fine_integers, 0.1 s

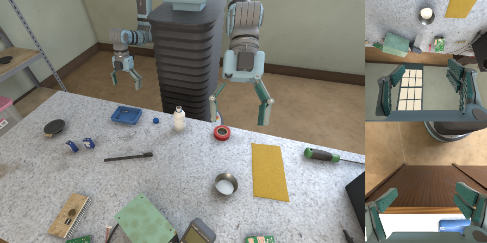R 363 -212 775, 20 0 -98, 0 100 0, 120. L 685 331 1019, 73 13 -67, -18 98 0, 94. Camera 1006 326 1334, -64 -25 -72, -33 94 -4
36259,-21233,77492,22,29414,19,11994,68520,33131,101941,-2105,22948,887,9435

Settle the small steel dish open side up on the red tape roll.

36275,-21228,75476,20,29409,20,11999,68539,33136,99915,-2103,22945,888,9436
